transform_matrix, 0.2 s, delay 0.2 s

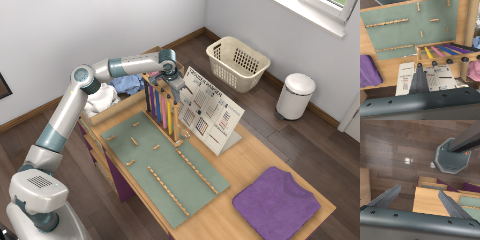R 330 -506 311, 0 0 -100, 0 100 0, 128. L 753 244 357, 18 -1 -98, 0 100 -1, 0. Base. Camera 143 -552 1442, 39 49 -78, 79 -62 0
right matrix: -1.000 0.000 -0.001 0.330 0.000 1.000 0.003 -0.506 0.001 0.003 -1.000 0.311; gripper: 0.128
left matrix: -0.984 0.001 0.178 0.753 -0.001 1.000 -0.008 0.244 -0.178 -0.008 -0.984 0.357; gripper: 0.000
base: 0.000 0.000 0.000

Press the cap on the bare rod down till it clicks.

right matrix: -1.000 0.000 -0.002 0.333 0.000 1.000 0.001 -0.506 0.002 0.001 -1.000 0.312
left matrix: -0.986 0.001 0.167 0.756 0.000 1.000 -0.005 0.244 -0.167 -0.005 -0.986 0.360; gripper: 0.026
